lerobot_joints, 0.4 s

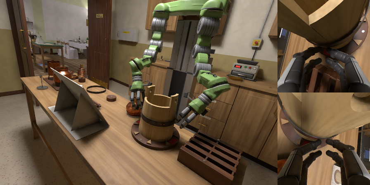R joints -23 7 45 38 42 -75 22, 593 109 124, 28 47 -84, 89 19 40, 10, tips 17 -13 146, 18 13 146, -18 13 146, -18 -13 146. L joints 34 -4 43 56 66 -102 2, 548 343 119, 44 -38 -81, -90 -18 -41, 9, tips 16 13 146, 18 -13 146, -18 -13 146, -18 13 146. Torso joints 770. Base. Camera 1157 572 484, -71 -61 -35, -67 73 11
{"right_j1.pos": -23.0, "right_j2.pos": 6.9, "right_j3.pos": 44.7, "right_j4.pos": 38.2, "right_j5.pos": 42.3, "right_j6.pos": -75.1, "right_j7.pos": 21.8, "right_grip.pos": 8, "right_thumb_x.pos": 16.8, "right_thumb_y.pos": -12.9, "right_thumb_z.pos": 145.9, "right_index_x.pos": 18.4, "right_index_y.pos": 13.2, "right_index_z.pos": 146.1, "right_middle_x.pos": -18.4, "right_middle_y.pos": 13.3, "right_middle_z.pos": 146.0, "right_ring_x.pos": -18.4, "right_ring_y.pos": -13.4, "right_ring_z.pos": 146.2, "left_j1.pos": 34.1, "left_j2.pos": -4.4, "left_j3.pos": 42.8, "left_j4.pos": 55.9, "left_j5.pos": 65.8, "left_j6.pos": -101.6, "left_j7.pos": 2.4, "left_grip.pos": 7, "left_thumb_x.pos": 15.9, "left_thumb_y.pos": 12.5, "left_thumb_z.pos": 145.7, "left_index_x.pos": 18.4, "left_index_y.pos": -12.8, "left_index_z.pos": 145.7, "left_middle_x.pos": -18.4, "left_middle_y.pos": -12.5, "left_middle_z.pos": 145.8, "left_ring_x.pos": -18.4, "left_ring_y.pos": 13.0, "left_ring_z.pos": 145.9, "t1.pos": 769.5, "forward.pos": 0.0, "left.pos": 0.0, "turn_left.pos": 0.0}

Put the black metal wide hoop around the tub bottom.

{"right_j1.pos": -23.4, "right_j2.pos": 7.7, "right_j3.pos": 43.1, "right_j4.pos": 37.7, "right_j5.pos": 42.1, "right_j6.pos": -72.9, "right_j7.pos": 20.8, "right_grip.pos": 8, "right_thumb_x.pos": 18.8, "right_thumb_y.pos": -13.5, "right_thumb_z.pos": 146.3, "right_index_x.pos": 18.4, "right_index_y.pos": 13.7, "right_index_z.pos": 145.6, "right_middle_x.pos": -18.4, "right_middle_y.pos": 12.8, "right_middle_z.pos": 146.1, "right_ring_x.pos": -18.4, "right_ring_y.pos": -13.5, "right_ring_z.pos": 146.1, "left_j1.pos": 33.7, "left_j2.pos": -4.2, "left_j3.pos": 41.5, "left_j4.pos": 55.5, "left_j5.pos": 65.3, "left_j6.pos": -99.6, "left_j7.pos": 1.1, "left_grip.pos": 8, "left_thumb_x.pos": 18.2, "left_thumb_y.pos": 13.0, "left_thumb_z.pos": 146.1, "left_index_x.pos": 18.4, "left_index_y.pos": -13.3, "left_index_z.pos": 146.0, "left_middle_x.pos": -18.4, "left_middle_y.pos": -13.5, "left_middle_z.pos": 145.8, "left_ring_x.pos": -18.4, "left_ring_y.pos": 12.6, "left_ring_z.pos": 145.8, "t1.pos": 769.6, "forward.pos": 0.0, "left.pos": 0.0, "turn_left.pos": 0.0}
